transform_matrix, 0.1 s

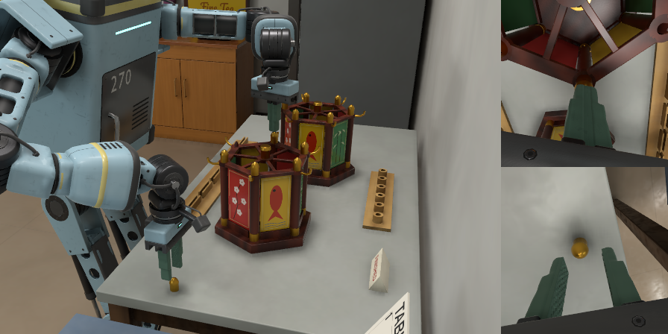R 346 -342 59, 0 0 -100, -4 -100 0, 36. L 450 63 240, 1 1 -100, -95 30 0, 0. Base. Camera 765 -1131 690, -27 87 -42, 95 30 0
right matrix: 0.999 -0.042 0.000 0.346 -0.042 -0.999 -0.004 -0.342 0.000 0.004 -1.000 0.059; gripper: 0.036
left matrix: -0.299 -0.954 0.007 0.450 -0.954 0.299 0.007 0.063 -0.009 -0.005 -1.000 0.240; gripper: 0.000
base: 0.000 0.000 0.000

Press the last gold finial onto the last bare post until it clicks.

right matrix: 0.999 -0.040 0.000 0.347 -0.040 -0.999 -0.004 -0.340 0.000 0.004 -1.000 0.055
left matrix: -0.299 -0.954 0.007 0.450 -0.954 0.299 0.007 0.063 -0.009 -0.004 -1.000 0.239
